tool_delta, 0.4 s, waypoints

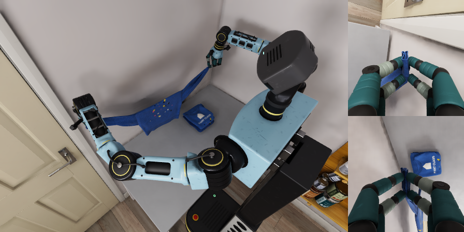R 232 719 1040, -14 98 15, 44 20 -88, 2, tips 18 -11 129, 19 7 129, -19 9 129, -19 -8 129. L -416 719 572, -29 91 30, -77 -41 50, 0, tips 18 9 129, 19 -7 129, -19 -7 129, -19 9 131. Base. Camera 1146, -1 76 65, 100 2 0

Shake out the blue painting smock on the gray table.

R498488433500499500498t501517491i500475484m500474484r500526484 L495527438500500500499t500482490i500526484m500526484r500470481 B500500500
